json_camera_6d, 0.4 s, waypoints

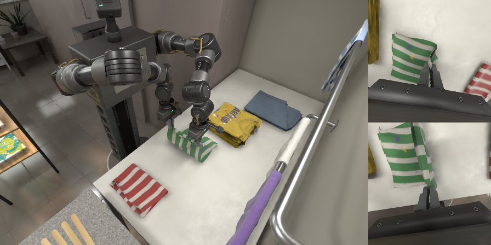R -66 19 971, 9 76 65, -61 55 -57, 5. L 62 94 905, -4 69 72, -61 55 -57, 6. Base. Camera 1649, 4 -70 -72
{"right": {"position": [-0.066, 0.019, 0.971], "rotation": [0.787, 0.345, -0.511, -0.611, 0.552, -0.568], "gripper": 0.005}, "left": {"position": [0.062, 0.094, 0.905], "rotation": [0.791, 0.463, -0.401, -0.611, 0.552, -0.567], "gripper": 0.006}, "base": [0.000, 0.000, 0.000]}

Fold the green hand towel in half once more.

{"right": {"position": [-0.086, 0.033, 0.957], "rotation": [0.742, 0.385, -0.548, -0.666, 0.517, -0.538], "gripper": 0.000}, "left": {"position": [0.037, 0.115, 0.884], "rotation": [0.746, 0.497, -0.443, -0.664, 0.515, -0.542], "gripper": 0.006}, "base": [0.000, 0.000, 0.056]}
